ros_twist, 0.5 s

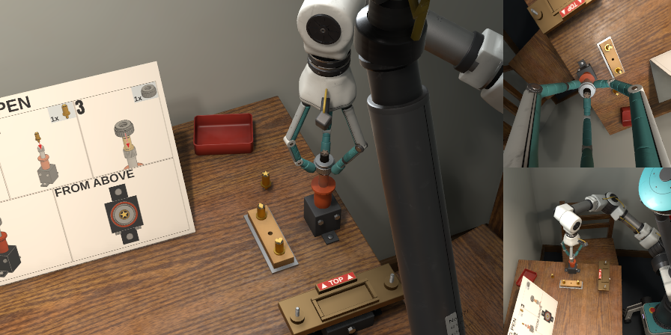R 645 -176 156, 0 0 -100, 93 37 0, 28, tips 0 -21 199, 17 10 199, -18 11 200. Base. Camera -86 353 1134, 59 -32 -74, -51 -86 -4

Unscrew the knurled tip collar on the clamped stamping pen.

twist: {linear: {x: -0.001, y: -0.001, z: 0.000}, angular: {x: 0.00, y: 0.00, z: -1.26}}
gripper: {position: 0.033}
thumb: {thumb_x: 0.000, thumb_y: -0.020, thumb_z: 0.004}
index: {index_x: 0.027, index_y: 0.018, index_z: 0.008}
middle: {middle_x: -0.026, middle_y: 0.013, middle_z: 0.007}
cmd_vel: {linear: {x: 0.000, y: 0.000}, angular: {z: 0.000}}
